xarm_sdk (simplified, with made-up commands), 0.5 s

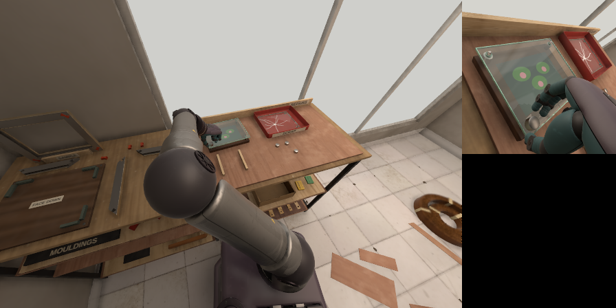R 542 221 71, -1 0 -100, 73 -69 -1, 32, tips 15 23 123, 23 70 125, 6 70 125, -10 40 60, -21 40 56. Base. Camera 18 152 609, 64 -3 -77, -5 -100 0
arm.set_servo_cartesian([542.1, 221.1, 70.9, -179.7, 0.4, 46.7])
arm.set_gripper_position(287)
arm.move_thumb(15.0, 22.6, 123.5)
arm.move_index(23.2, 70.2, 124.9)
arm.move_middle(6.1, 69.8, 124.6)
arm.move_ring(-9.9, 40.3, 60.5)
arm.move_little(-21.5, 39.6, 55.6)
base.move(0.0, 0.0, 0.0)

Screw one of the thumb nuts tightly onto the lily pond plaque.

arm.set_servo_cartesian([540.6, 221.7, 70.5, -179.7, 0.1, 103.3])
arm.set_gripper_position(290)
arm.move_thumb(14.8, 22.7, 124.5)
arm.move_index(23.1, 70.5, 124.9)
arm.move_middle(6.0, 70.4, 125.5)
arm.move_ring(-9.9, 39.9, 66.4)
arm.move_little(-21.4, 39.4, 58.8)
base.move(0.0, 0.1, 0.0)
